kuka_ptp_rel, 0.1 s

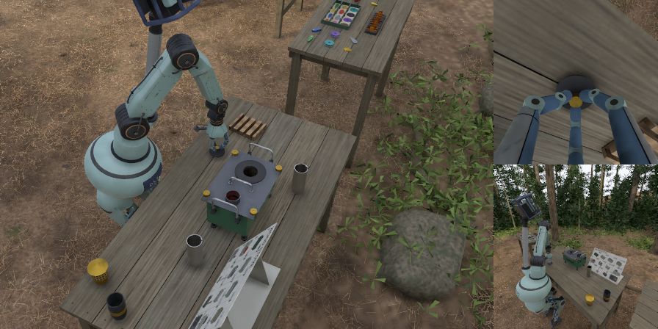R joints -47 21 133 -24 20 -21, 207 263 37, 0 0 -100, 0 100 0, 17, tips 0 -15 146, 13 8 147, -17 9 146. Torso joints 167. Base. Camera 953 -1168 1575, -27 65 -71, 90 42 5

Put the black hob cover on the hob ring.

GRIP(0.8)
SET_index({index_x -1.1, index_y -1.1, index_z -0.9})
SET_middle({middle_x 1.2, middle_y -0.6, middle_z -1.2})
